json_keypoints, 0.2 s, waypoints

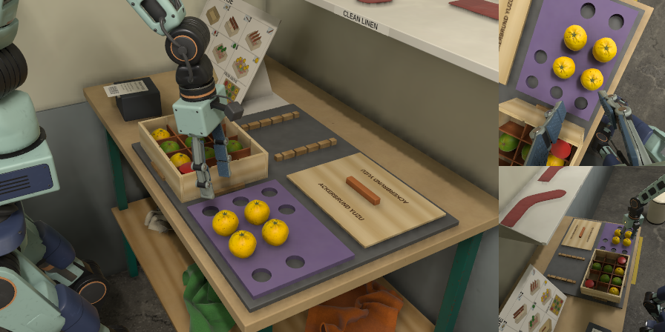R 373 -238 124, 12 -5 -99, -78 -62 -6, 63. Base. Camera 27 -1028 700, 40 74 -54, 88 -47 0
{"arm": {"points": [358.6, -231.7, 243.4, 405.5, -211.7, 127.0, 340.2, -263.4, 121.8]}, "base": [0.0, 0.0, 0.000]}

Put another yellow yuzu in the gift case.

{"arm": {"points": [348.3, -257.2, 224.9, 397.2, -242.4, 108.6, 330.0, -291.6, 104.0]}, "base": [0.0, -0.2, 0.000]}
